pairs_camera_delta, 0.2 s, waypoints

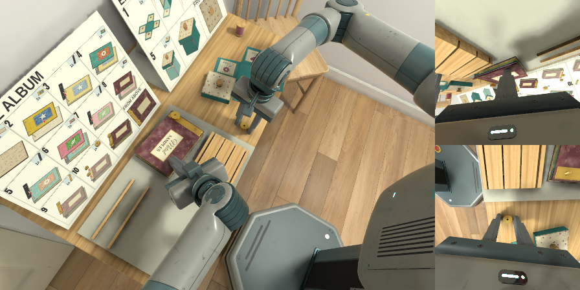R 83 -60 839, -13 42 90, -79 -59 16, 37. L -114 45 721, -49 -27 83, -82 47 -34, 0. Base. Camera 732, 13 -42 -90

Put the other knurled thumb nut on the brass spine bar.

R: position x=-1 y=+0 z=+1 rotation rx=+0.4 ry=-0.1 rz=+0.1 grip=-37 | L: position x=+0 y=+0 z=+1 rotation rx=-0.1 ry=+0.1 rz=+0.0 grip=+1 | base forward=+0 left=+0 turn_left=+0.0
